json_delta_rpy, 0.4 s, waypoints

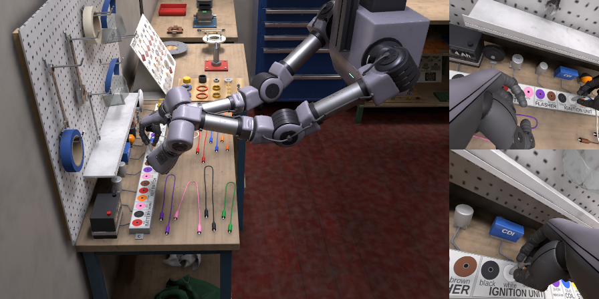R 724 -157 66, 6 -1 -100, 85 -52 5, 10, tips 15 34 124, 22 60 125, 5 59 125, -11 40 66, -27 38 59. L 681 42 128, -29 -72 -63, -86 -9 50, 10, tips 15 -29 109, 22 -64 110, 5 -43 74, -11 -40 66, -27 -37 59. Base. Camera 731 1296 1000, -16 -81 -56, -98 19 0

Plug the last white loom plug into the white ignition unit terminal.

{"right": {"position": {"x": 0.4, "y": -0.6, "z": -0.5}, "grip": 0.00, "thumb": {"thumb_x": -0.1, "thumb_y": 0.5, "thumb_z": 0.2}, "index": {"index_x": -0.2, "index_y": -3.4, "index_z": 0.3}, "middle": {"middle_x": 0.0, "middle_y": -8.2, "middle_z": 0.1}, "ring": {"ring_x": -0.1, "ring_y": 0.1, "ring_z": 0.5}, "little": {"little_x": -0.3, "little_y": -0.1, "little_z": 0.1}}, "left": {"position": {"x": 0.0, "y": 0.0, "z": -0.1}, "thumb": {"thumb_x": -0.1, "thumb_y": -0.1, "thumb_z": 0.0}, "index": {"index_x": 0.3, "index_y": 0.0, "index_z": 0.0}, "middle": {"middle_x": 0.0, "middle_y": 0.2, "middle_z": -0.4}, "ring": {"ring_x": -0.1, "ring_y": 0.0, "ring_z": -0.3}, "little": {"little_x": -0.3, "little_y": 0.1, "little_z": 0.1}}}
